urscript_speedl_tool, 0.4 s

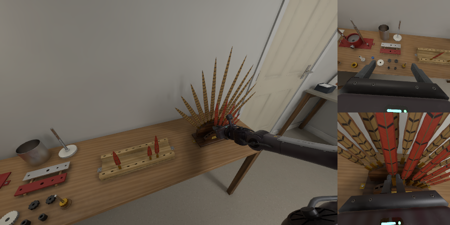R 296 529 581, -21 50 84, 93 -17 34, 11. L -507 319 84, -24 70 67, 94 0 34, 100. Base. Head -20 35. Camera 646, 0 58 81, 100 0 0

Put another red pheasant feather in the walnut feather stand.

speedl(in_tool([-0.008, 0.000, 0.003, 0.00, 0.00, 0.00]), a=5) # right
rq_move(239) # right
speedl(in_tool([0.000, 0.000, 0.000, 0.00, 0.00, 0.00]), a=5) # left
rq_move(22) # left
set_base([0.000, 0.000, 0.000])
set_head([0.00, 0.00])
